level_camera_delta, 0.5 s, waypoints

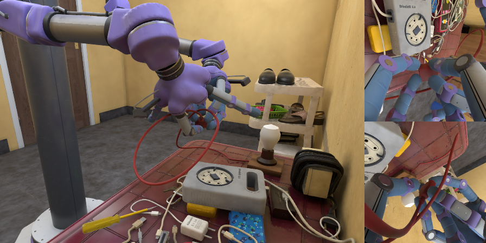R 48 167 571, 38 74 56, 19 -65 73, 33, tips 0 -27 178, 143 0 160, 0 26 179, -143 0 160. L 58 176 593, -18 65 -73, 55 -55 -63, 25, tips 0 23 180, 24 -2 180, 1 -21 179, -27 0 180. Camera 893, 0 29 96, 100 -1 0

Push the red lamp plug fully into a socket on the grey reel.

R502502502499500500494t500504500i503500497m500495500r497500497 L500500499500500500486t500485493i478501488m499519489r523500488
